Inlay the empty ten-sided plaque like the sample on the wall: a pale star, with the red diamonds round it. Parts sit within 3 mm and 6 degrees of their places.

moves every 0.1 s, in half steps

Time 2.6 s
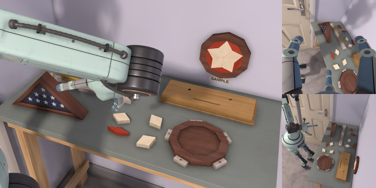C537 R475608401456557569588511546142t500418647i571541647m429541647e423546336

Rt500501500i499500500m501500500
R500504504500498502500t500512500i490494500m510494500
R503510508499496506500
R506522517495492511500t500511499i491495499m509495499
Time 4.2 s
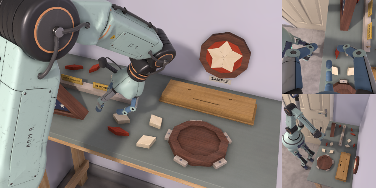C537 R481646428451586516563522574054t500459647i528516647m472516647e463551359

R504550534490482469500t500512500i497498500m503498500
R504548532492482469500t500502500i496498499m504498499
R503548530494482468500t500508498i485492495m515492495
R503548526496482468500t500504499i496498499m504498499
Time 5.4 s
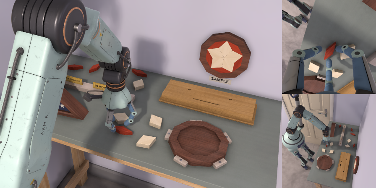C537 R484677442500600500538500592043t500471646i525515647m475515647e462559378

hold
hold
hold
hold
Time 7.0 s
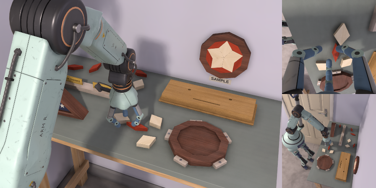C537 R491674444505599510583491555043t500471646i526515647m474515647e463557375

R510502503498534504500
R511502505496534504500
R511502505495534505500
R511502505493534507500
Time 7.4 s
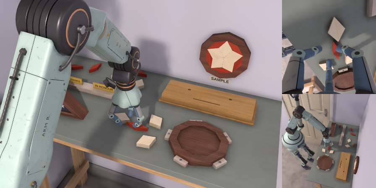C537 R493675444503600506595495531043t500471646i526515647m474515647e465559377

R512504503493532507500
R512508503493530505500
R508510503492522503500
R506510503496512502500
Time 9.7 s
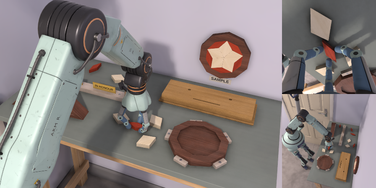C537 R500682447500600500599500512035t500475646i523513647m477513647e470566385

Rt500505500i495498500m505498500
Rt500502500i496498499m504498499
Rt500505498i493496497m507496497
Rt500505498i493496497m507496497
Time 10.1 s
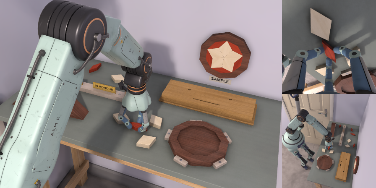C537 R500682447500600500599500512028t500478646i520511646m481510646e470566385

Rt500506498i493496497
hold
Rt500504499i493496497m505499498
hold
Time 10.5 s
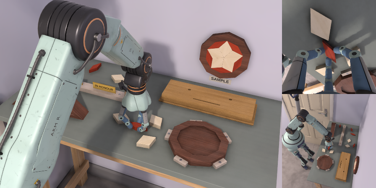C537 R500682447500600500599500512026t500480646i519511646m482509645e470566385

hold
R500488500m505500499
R502474498
R513460490506498497500
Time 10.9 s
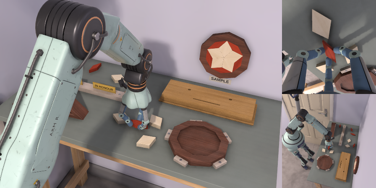C537 R500679446501600500599499512027t500480646i519511646m482510646e470565384

R526450481511498495500
R535454472521500488500
R540468467526500483500i493495497m506500498
R542480465528498479500
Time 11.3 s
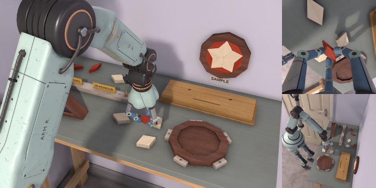C537 R509670441511598517599487512026t500480646i520511646m482510646e467557372

R546488466527498477500
R556492459524500477500
R565494452516500480500
R571496451501500490500
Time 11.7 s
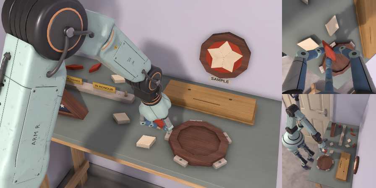C537 R521668432525592531595471510026t500480646i520511646m482510646e465553363

R571500453486500502500
R564502460477500513500
R554504465472498519500
R551506470472498521500
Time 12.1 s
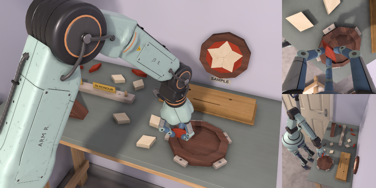C537 R535669423514598515598484515026t500480646i520511646m482510646e472556365

R551508470473500523500
R551516470478500521500m505501499
R547524470484498516500
R530528480
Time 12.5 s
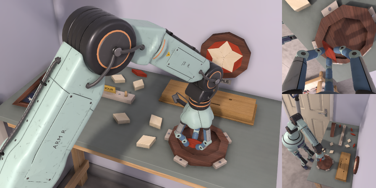C537 R545673416500600500599500516027t500480646i520511646m482510646e484564371

R513526490496500502500
R502514498
R500504500
hold
hold
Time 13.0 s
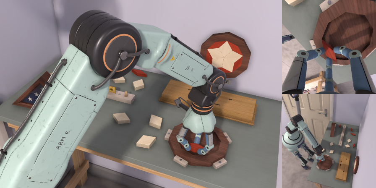C537 R545675415500600500599500516027t500480646i520511646m482511646e487567372

hold
R500502500500504500500
R500506500500506500500
R500508500
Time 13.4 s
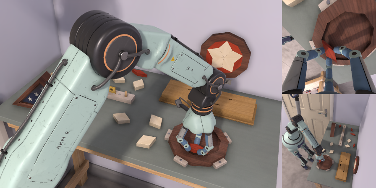C537 R545676415500600500599500514027t500480646i520511646m482511646e487567372

R500508500
R500508500
R500506500
R498502496
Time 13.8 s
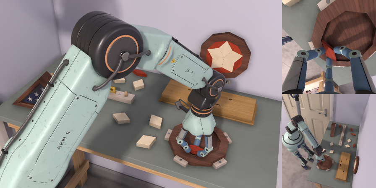C537 R545678415500600500599500514027t500480646i520511646m482511646e488567373

R497500494
R498500496
hold
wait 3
Rt500501499i496498498m502500499
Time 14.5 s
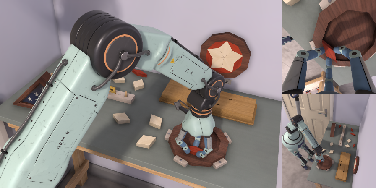C537 R545678414500600500599500514027t500480646i520511646m482511646e487567372

Rt500501500i499500500m501500500
Rt500498500i502501500m498501500
Rt500496500i503502500m496502500
Rt500495500i503502500m496503500
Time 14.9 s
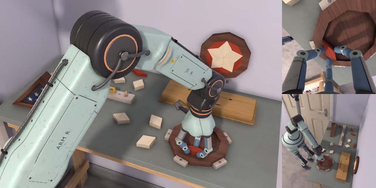C537 R545678414500600500599500514031t500478646i522513647m481511646e487567372

Ri502501500
Rt500497500m497502500
hold
R500500498t500498501
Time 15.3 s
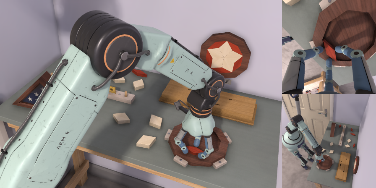C537 R545678414500600500599500514038t500473646i524514647m477514646e487567372

R497500494
R497500494
R498500496
hold
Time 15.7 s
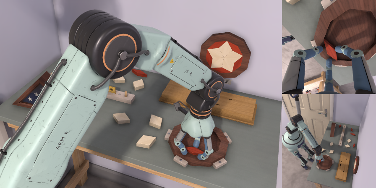C537 R544678413500600500599500514040t500472647i524514647m477514646e487566372

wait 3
R500494500
R500486500
R500474500
R500468500
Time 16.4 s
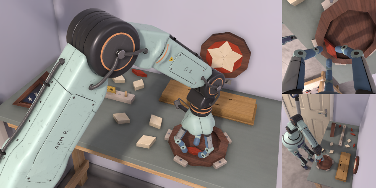C537 R544675413500600500599500514040t500472647i524514647m477514646e486565371

R500472500
R500482500
R500492500
R500498500
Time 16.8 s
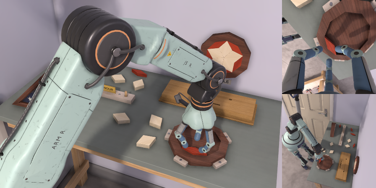C537 R544670413500600500599500514040t500472647i524514647m477514646e484564370

hold
hold
B502502500
B509507500
B518514500
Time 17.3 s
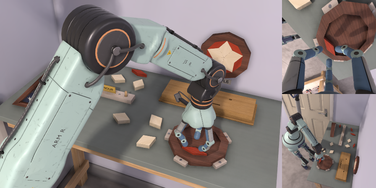C537 R544670416500600500599500514040t500472647i524514647m477514646e484564372

B527521500
R501502506 B534527500
B539531500
B541532500
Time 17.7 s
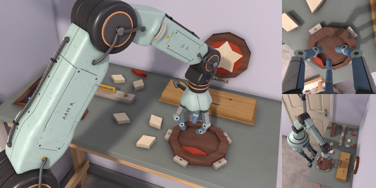C537 R545670436500600500599500514040t500472647i524514647m477514646e485564390

B541531500
B538529500
B532526500
B525520500
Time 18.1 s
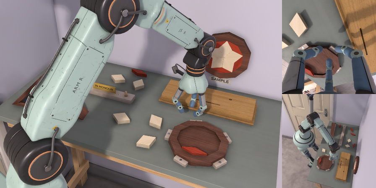C537 R546670457500600499599500514040t500472647i524514647m477514646e485564411

B517513500
B508506500
hold
hold
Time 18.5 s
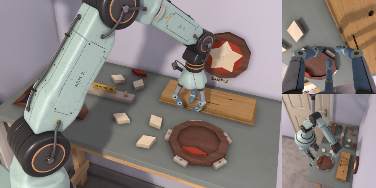C537 R546670460500600499599500514040t500472647i524514647m477514646e486564417

hold
hold
hold
hold
hold
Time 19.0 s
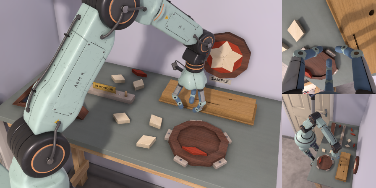C537 R546670460500600500599500514040t500472647i524514647m477514646e486564416

R496488502t500498500i501501500m498501501
R489476507502500498500
R468466520505500493500
R450464534509498489500m499500500
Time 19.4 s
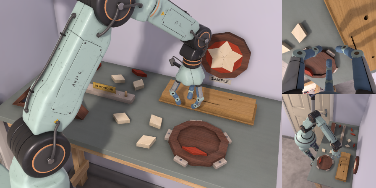C537 R542666462502600501599498514043t500470647i525515647m475515647e482561415

R438468541516498484500
R432476542524498479500
R432484540527496477500
R430488542530494478500
